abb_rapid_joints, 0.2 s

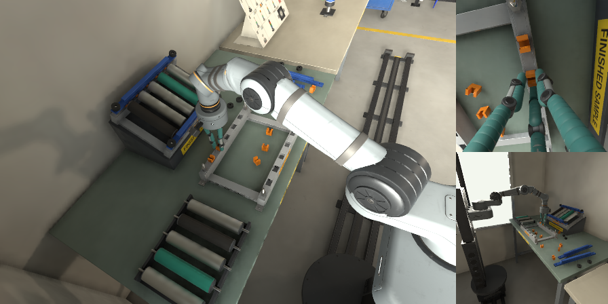R joints -3 20 70 49 -20 72 22, 695 -139 66, -1 0 -100, 85 52 -1, 19. Torso joints 865. Base. Camera 328 325 799, 35 -49 -80, -88 -47 -10
MoveAbsJ [-2.6,19.6,70.3,49.2,-20.1,71.6,21.7], vmax, fine, tool0;
g_MoveTo 19.5;
Set_torso [864.7];
Set_base [0.0,0.0,0.0];

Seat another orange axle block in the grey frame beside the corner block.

MoveAbsJ [-2.7,19.7,70.3,49.4,-20.0,71.4,21.7], vmax, fine, tool0;
g_MoveTo 30.7;
